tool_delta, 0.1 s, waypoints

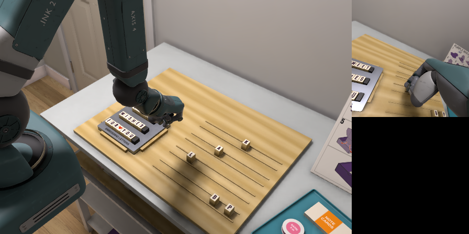R -36 662 692, -12 98 16, 87 3 49, 0, tips 21 44 80, 18 48 124, 6 44 75. Base. Camera 1627, -1 68 74, 100 1 0

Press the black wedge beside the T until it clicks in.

done
